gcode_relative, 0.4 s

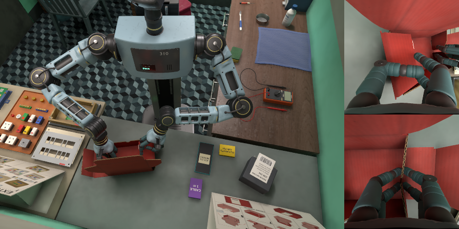R 458 -233 837, 31 4 -95, 13 -99 0, 0, tips 18 -5 130, 19 9 131, -19 8 130, -19 -6 130. L 429 -42 874, 43 -41 -80, -8 -90 42, 0, tips 19 32 131, 19 21 84, -19 -36 132, -19 26 131. Base. Camera 748 105 1834, -47 -4 -88, -3 100 -3

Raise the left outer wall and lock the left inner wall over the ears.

T1 G91 G1 X-0.2 Y1.1 Z-1.7
T2 G91 G1 X1.5 Y-5.0 Z-2.6 A1.4 B0.4 C0.6 S0.0
